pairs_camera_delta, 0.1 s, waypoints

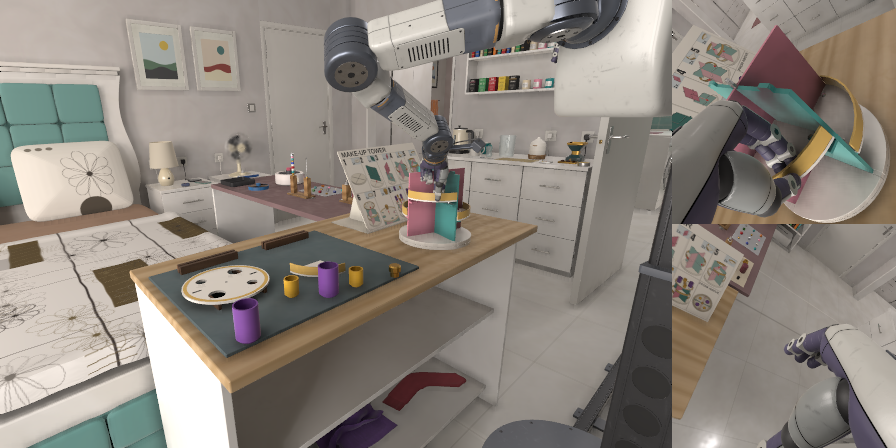R 725 -512 1147, 3 96 29, -51 -24 82, 96, tips 15 -12 123, 21 106 124, 4 106 125, -13 107 122, -28 104 102. L 291 -81 1076, 4 90 43, -28 43 -86, 0, tips 15 -38 123, 23 -52 124, 7 -51 125, -10 -42 56, -22 -41 51. Base. Camera 403, -3 -96 -29

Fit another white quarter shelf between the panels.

R: position x=-1 y=-1 z=-1 | L: position x=+0 y=+4 z=+1 rotation rx=+0.1 ry=+0.0 rz=+0.0 grip=+1 thumb thumb_x=-1 thumb_y=-15 thumb_z=-6 index index_x=-2 index_y=+6 index_z=-2 middle middle_x=-2 middle_y=+10 middle_z=-6 ring ring_x=+0 ring_y=+1 ring_z=+1 little little_x=+1 little_y=+0 little_z=+1 | base forward=+0 left=+0 turn_left=+0.0
